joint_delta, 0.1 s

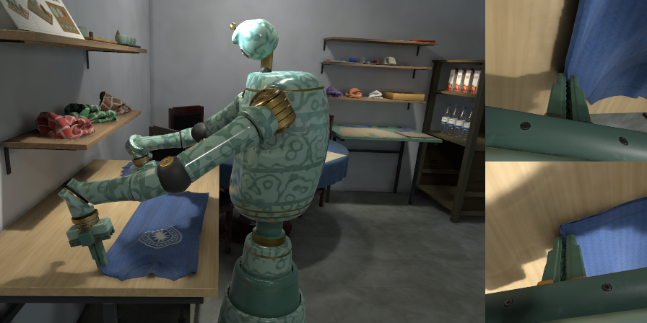R joints 51 26 -40 49 90 -123 -39, 497 -338 828, -29 1 -96, -96 0 29, 3. L joints 62 26 -68 48 103 -108 -36, 515 286 829, -26 -1 -97, -97 -1 26, 3. Torso joints 389. Base. Camera 186 1241 1397, -6 -96 -26, -100 5 5

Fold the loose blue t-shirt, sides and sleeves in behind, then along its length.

R499502501505496507497497 L502496501494487512493498 B500500500
